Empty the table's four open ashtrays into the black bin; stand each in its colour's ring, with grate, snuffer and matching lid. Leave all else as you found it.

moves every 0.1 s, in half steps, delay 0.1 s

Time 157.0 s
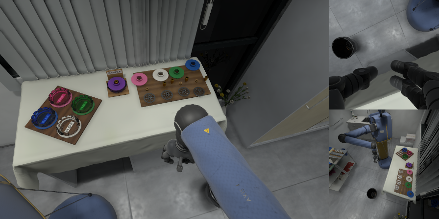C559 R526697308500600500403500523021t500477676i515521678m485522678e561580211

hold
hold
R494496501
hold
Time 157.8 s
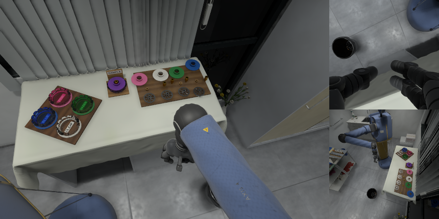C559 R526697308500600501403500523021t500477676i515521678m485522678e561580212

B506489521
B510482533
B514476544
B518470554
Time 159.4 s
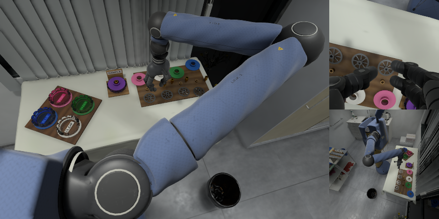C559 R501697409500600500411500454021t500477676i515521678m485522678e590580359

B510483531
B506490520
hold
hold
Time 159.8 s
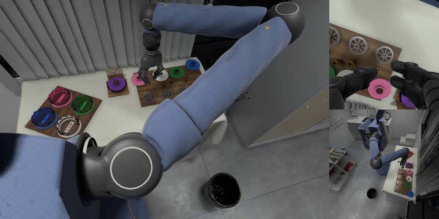C559 R495697417500600500414500448021t500477676i515521678m485522678e587580372

hold
hold
hold
hold
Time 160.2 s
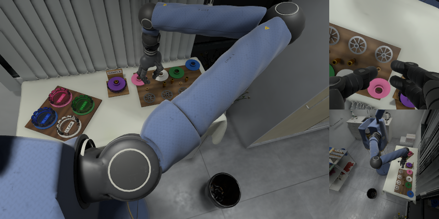C559 R495697417500600500414500449021t500477676i515521678m485522678e587580372

R498506498
R498518498500498500500
R496538501498494502500
R497558505496492503500
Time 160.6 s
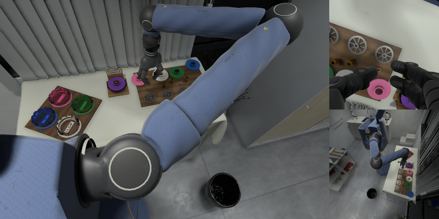C559 R495701417499600500415499447021t500477676i515521678m485522678e587583373

R498580509497492505500e500542512
R498592513497490505500e499542515
R498584509497490505500e500544512
R499570506499492504500e502540508
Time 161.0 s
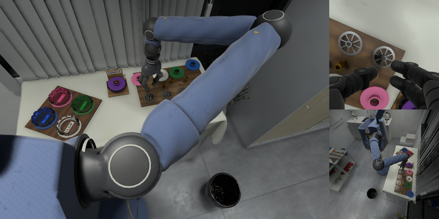C559 R495720420496600496419495441021t500477676i515521678m485522678e585591377

R499546504501496504500e501528504
R498526500500498502500
R498510498
hold
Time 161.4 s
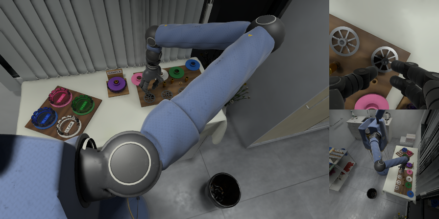C559 R495727421495600495421493440021t500477676i515521678m485522678e585595378

hold
hold
R498510498500498500500
R497528496500496500500
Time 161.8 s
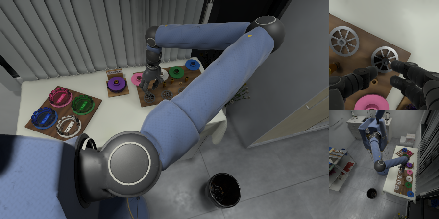C559 R495728421495600495421493439021t500477676i515521678m485522678e585595379

R497554496500496500500e501552506
R497568495500494500500e503566505
R497562496e501548506
R498540498
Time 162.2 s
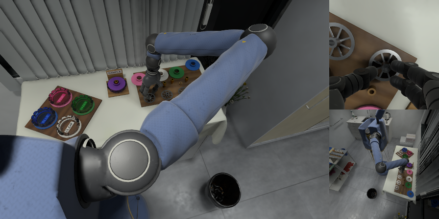C559 R495741421495600495423493437021t500477676i515521678m485522678e583605381

R497520496
R497510496
R497510496
R497506496500500502500t500499501
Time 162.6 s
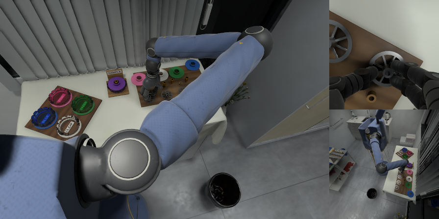C559 R495743421495600496423494437021t500478676i515521678m485522678e583606381

hold
Rt500498501
hold
Rt500502501i500495500m500495500
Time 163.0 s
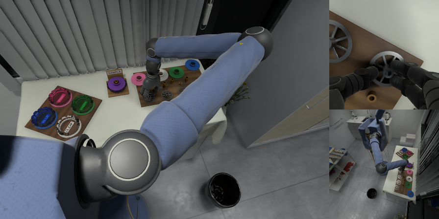C559 R495743421495600496423494437020t500478676i515521678m485522678e583606381

R497504495
R496502493t500503501m500495500
Rt500504501i500501500m500494500
Rt500505500m500495500
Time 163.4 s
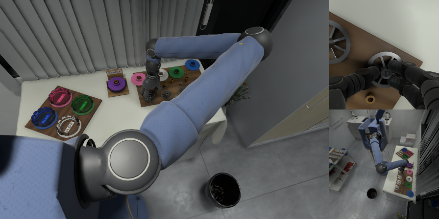C559 R495744420495600496423493437013t500481677i515516678m485516678e583607381

Rt500505500m500495500
Rt500506500m500500499
Rt500501499i500501500m500498499
Rt500504498i500497499m500495498
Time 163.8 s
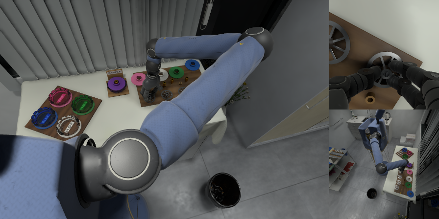C559 R495744420495600496423493437011t500485677i515519678m485516679e583607381

Rt500505497i500495498m500491497
Rt500508497i500494499m500491497
Rt500507497i500496499
R498488498t500506498i500497499m500493498
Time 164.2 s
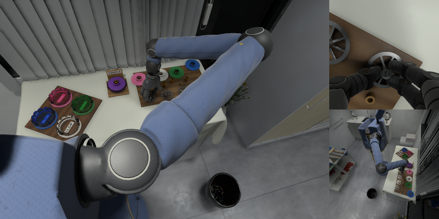C559 R495744420494600496423493437010t500484677i515517678m485515679e583607381

R498476498
R497452496
R495428495
R480422492e501462496
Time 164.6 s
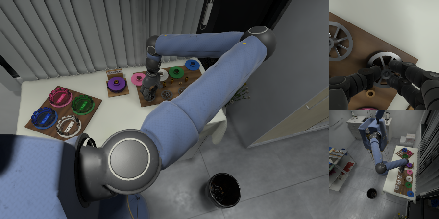C559 R494735420494600496423493437010t500484677i515517678m485515679e585603379

R456436484t500507497i500496499
R424458476t500508497m500492497
R394480468t500509496i500495498
R376494463e414496570
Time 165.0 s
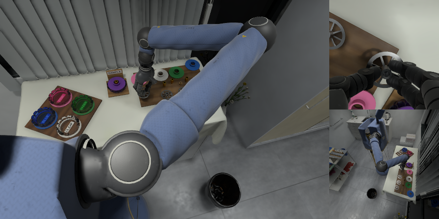C559 R480726416494600496423493437010t500484677i515517678m485515679e577598386

R367498459e404498572
R367496457e396502570
R367496455e395508566
R365492456e386506561
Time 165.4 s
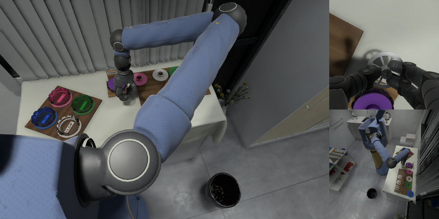C559 R452726408495600496423494437010t500484677i515517678m485515679e554597402

R365496456e381510556
R367496457e380510550
R366494459e376508545
R367496457e373512538
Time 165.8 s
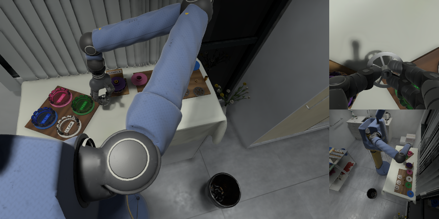C559 R424725400495600496423493437010t500484677i515517678m485515679e526598414

R365496456e372514532
R367496457e370512524
R367494457e369512516
R367496457e369512510
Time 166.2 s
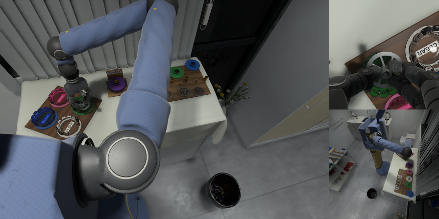C559 R396725391495600495423493437010t500484677i515517678m485515679e496600419

R367496457e368512502
R365494457e373512497
R367496457e376516490
R380496459e387512486
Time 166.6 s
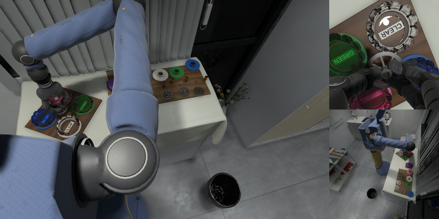C559 R368724383495600495423493437010t500484677i515517678m485515679e467602418

R397498463e405510484
R424496474
R448496484
R474496491
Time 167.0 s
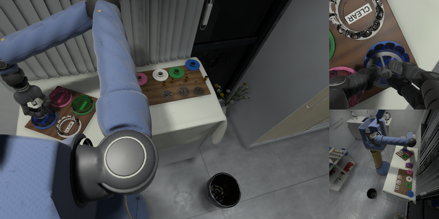C559 R351724378495600495423493437010t500484677i515517678m485515679e450603415

hold
R500498498
hold
hold
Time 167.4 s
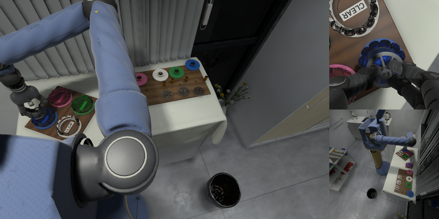C559 R349724377495600496423493437010t500484677i515517678m485515679e449604415

hold
hold
R500498498
hold
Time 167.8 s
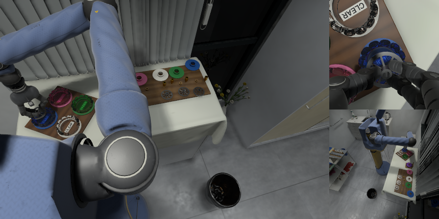C559 R350724377495600496423493437010t500484677i515517678m485515679e449604415

hold
hold
R498514500
R496532503
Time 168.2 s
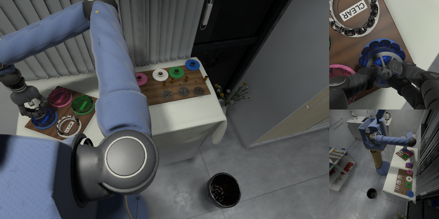C559 R350725378494600496423493437010t500484677i515517678m485515679e449604415

R497556505
R497568505
R496560503e494540501
R498540498
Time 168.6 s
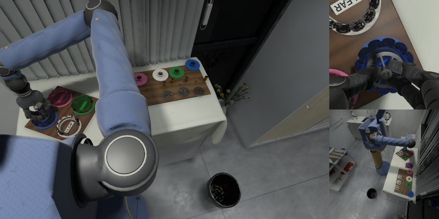C559 R349738379495600495423493437010t500484677i515517678m485515679e448613415

R500522498
R499512496
hold
hold
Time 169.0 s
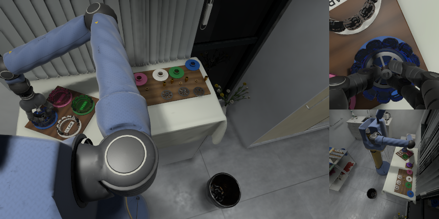C559 R349741379495600496423493437010t500484677i515517677m485515679e448615415

hold
R500500498t500508497
R500498498t500504498i500498499m500496498
Rt500498499i500501500m500502499
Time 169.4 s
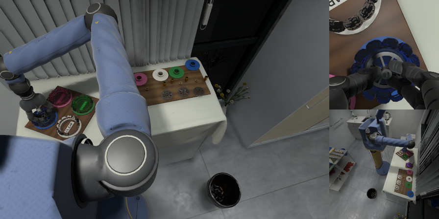C559 R349741379494600496423493437010t500484677i515517677m485515679e448615415

Rt500495500i500503501m500505500
Rt500494501m500505500
Rt500494501m500504500
Rt500497500i500501500m500502500
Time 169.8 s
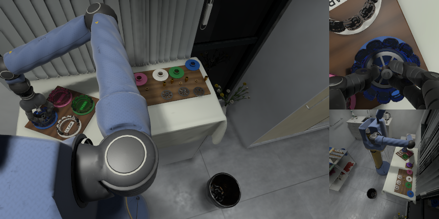C559 R349741379495600496423493437017t500480676i515519678m485519678e448615415

R499490496t500495500i500503500m500504500
R500478498i500504500m500504500
R500454498t500498500i500503500m500503500
R502430500t500501500i500501500m500501500e513452504
